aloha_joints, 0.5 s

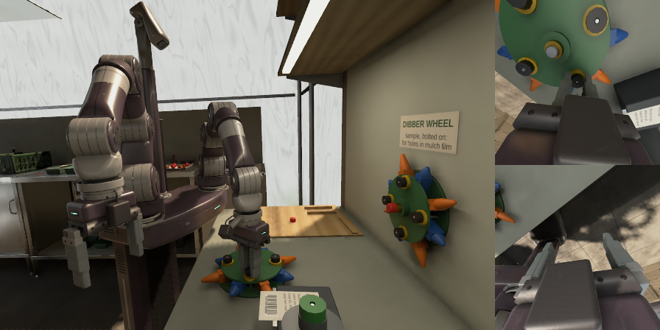R joints 52 -19 41 108 0 49 -52, 230 -402 177, 1 0 -100, 0 -100 0, 94. L joints -47 40 17 77 0 46 119, 388 -157 59, 0 0 -100, 95 -31 0, 24. Torso joints 644. Base. Camera 634 -662 403, -43 89 -15, 90 43 -4
[-0.815, 0.706, 0.291, 1.336, -0.006, 0.808, 2.071, 0.26, 0.900, -0.331, 0.724, 1.885, 0.003, 0.855, -0.903, 1.00, 0.644, 0.000, 0.000, 0.000]

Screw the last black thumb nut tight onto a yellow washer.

[-0.817, 0.704, 0.297, 1.330, -0.007, 0.816, 0.895, 0.00, 0.901, -0.333, 0.723, 1.887, 0.004, 0.855, -0.905, 1.00, 0.644, 0.000, 0.000, 0.000]
